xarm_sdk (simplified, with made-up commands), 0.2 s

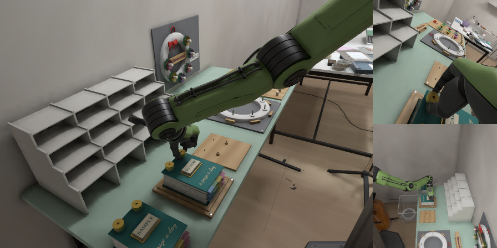R 372 -553 79, -3 -11 -99, -96 -26 6, 9, tips 15 30 124, 15 64 125, 7 45 63, -10 43 56. Base. Camera 719 -131 518, -56 -64 -53, -73 68 -5
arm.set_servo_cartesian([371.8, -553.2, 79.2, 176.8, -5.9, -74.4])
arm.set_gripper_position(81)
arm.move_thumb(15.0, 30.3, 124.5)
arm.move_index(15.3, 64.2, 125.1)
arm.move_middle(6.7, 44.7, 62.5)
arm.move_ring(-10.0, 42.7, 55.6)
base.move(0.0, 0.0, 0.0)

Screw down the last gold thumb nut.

arm.set_servo_cartesian([370.8, -553.5, 79.6, 176.5, -5.4, -73.5])
arm.set_gripper_position(0)
arm.move_thumb(16.5, 42.9, 120.9)
arm.move_index(17.3, 53.2, 121.7)
arm.move_middle(6.7, 44.2, 62.8)
arm.move_ring(-9.9, 41.9, 56.1)
